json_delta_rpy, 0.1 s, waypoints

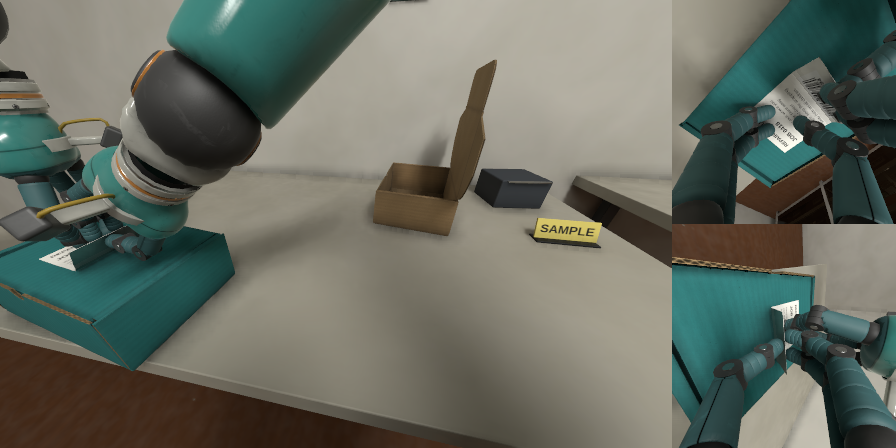R 427 271 913, 26 78 -57, 17 54 82, 0, tips 0 -9 146, 12 8 146, -12 8 146. L 451 330 896, 0 0 -100, -89 -46 0, 19, tips 0 19 145, 12 -18 146, -12 -18 147. Base. Head 0 30. Camera 198 0 1059, 87 0 -50, 0 -100 0

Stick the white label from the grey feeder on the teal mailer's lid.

{"right": {"position": {"x": 0.0, "y": -0.2, "z": 3.8}, "rotation": {"roll": 0.2, "pitch": -0.1, "yaw": 0.1}, "grip": 0.06, "thumb": {"thumb_x": 0.0, "thumb_y": -4.1, "thumb_z": -0.5}, "index": {"index_x": 0.0, "index_y": 5.3, "index_z": -0.2}, "middle": {"middle_x": 0.0, "middle_y": 5.3, "middle_z": -0.2}}, "left": {"position": {"x": -0.3, "y": 0.1, "z": -7.3}, "rotation": {"roll": 0.4, "pitch": 0.0, "yaw": 0.0}, "grip": 0.16, "thumb": {"thumb_x": 0.0, "thumb_y": 1.1, "thumb_z": 1.4}, "index": {"index_x": 0.0, "index_y": -0.8, "index_z": 0.6}, "middle": {"middle_x": 0.0, "middle_y": 0.0, "middle_z": 0.6}}, "base": {"forward": 0.1, "left": -0.4, "turn_left": 0.0}, "head": {"pan": -0.7, "tilt": -0.2}}
